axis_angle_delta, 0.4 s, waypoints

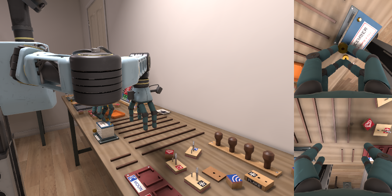R 392 -272 126, -1 1 -100, 0 -100 -1, 94, tips 19 -55 131, 19 55 131, -19 55 131, -19 -55 131. L 320 -6 82, -1 1 -100, -89 -46 0, 16, tips 19 16 130, 19 -17 130, -19 -4 127, -19 5 127. Base. Camera 90 -822 357, 50 84 -22, 85 -52 -4

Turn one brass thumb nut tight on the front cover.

right position: 0.0 0.0 0.0; rotation: -1.00 -0.03 -0.04 0.1; gripper: 9.4; thumb: 0.0 0.0 0.0; index: 0.0 0.0 0.0; middle: 0.0 0.0 0.0; ring: 0.0 0.0 0.0
left position: 0.0 0.0 0.0; rotation: -0.10 0.01 -0.99 0.8; gripper: 2.3; thumb: 0.0 0.5 0.0; index: 0.0 -0.5 0.0; middle: 0.0 -0.5 0.0; ring: 0.0 0.5 0.1
base: 0.0 0.0 0.0
